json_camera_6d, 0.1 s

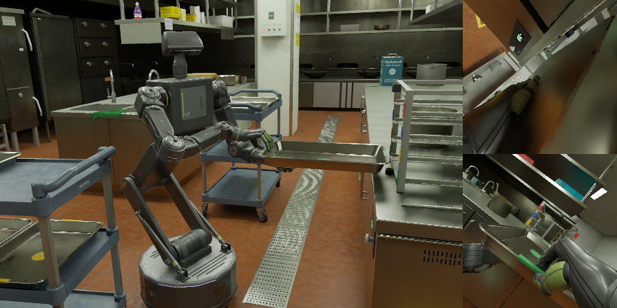R 166 -23 1712, 65 75 15, 76 -61 -24, 0, tips 16 38 121, 21 50 125, 5 49 123, -11 46 121, -28 50 109. L 348 -34 1683, 13 -76 -64, -34 -64 69, 28, tips 54 -104 74, 26 -142 98, 4 -152 103, -18 -144 98, -40 -124 84. Base. Camera 1314, -2 -96 -26
{"right": {"position": [0.166, -0.023, 1.712], "rotation": [0.090, -0.267, 0.960, 0.755, -0.610, -0.241], "gripper": 0.000, "thumb": [0.016, 0.038, 0.121], "index": [0.021, 0.050, 0.125], "middle": [0.005, 0.049, 0.123], "ring": [-0.011, 0.046, 0.121], "little": [-0.028, 0.050, 0.109]}, "left": {"position": [0.348, -0.034, 1.683], "rotation": [0.931, -0.123, 0.343, -0.339, -0.640, 0.690], "gripper": 0.028, "thumb": [0.054, -0.104, 0.074], "index": [0.026, -0.142, 0.098], "middle": [0.004, -0.152, 0.103], "ring": [-0.018, -0.144, 0.098], "little": [-0.040, -0.124, 0.084]}, "base": [0.000, 0.000, 0.000]}

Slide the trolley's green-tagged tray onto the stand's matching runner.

{"right": {"position": [0.170, -0.022, 1.710], "rotation": [0.090, -0.268, 0.959, 0.761, -0.603, -0.240], "gripper": 0.000, "thumb": [0.014, 0.066, 0.108], "index": [0.018, 0.020, 0.106], "middle": [0.005, 0.042, 0.119], "ring": [-0.011, 0.041, 0.118], "little": [-0.028, 0.050, 0.109]}, "left": {"position": [0.353, -0.038, 1.681], "rotation": [0.931, -0.128, 0.343, -0.343, -0.630, 0.697], "gripper": 0.025, "thumb": [0.052, -0.104, 0.074], "index": [0.027, -0.141, 0.097], "middle": [0.004, -0.151, 0.104], "ring": [-0.018, -0.144, 0.097], "little": [-0.040, -0.124, 0.084]}, "base": [0.000, 0.000, 0.000]}
